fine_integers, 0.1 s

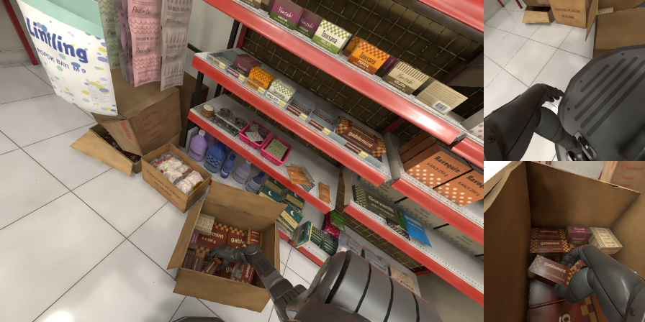R 282 -348 129, -9 33 -94, 99 13 -5, 35, tips 15 23 124, 23 73 125, 6 74 125, -10 40 61, -21 40 55. L 170 131 304, -35 -13 -93, -91 28 31, 96, tips 15 12 123, 21 -106 124, 4 -106 125, -13 -107 122, -28 -104 102. Base. Head -48 29. Camera 285 -68 1050, 30 -65 -69, -66 -67 34
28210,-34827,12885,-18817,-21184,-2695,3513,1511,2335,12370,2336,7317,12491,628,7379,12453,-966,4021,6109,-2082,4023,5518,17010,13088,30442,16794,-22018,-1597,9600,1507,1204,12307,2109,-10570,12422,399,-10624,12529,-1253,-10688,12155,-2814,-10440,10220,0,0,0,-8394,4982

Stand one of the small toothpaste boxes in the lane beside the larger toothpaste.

28216,-34909,13047,-18820,-21184,-2694,1984,2006,6300,10673,2177,5116,11893,543,5238,11656,-971,4016,5930,-2085,3982,5384,17004,13079,30450,16789,-22015,-1589,9600,1505,1202,12308,2110,-10567,12423,399,-10620,12530,-1254,-10690,12154,-2814,-10437,10222,10,10,0,-8391,4984
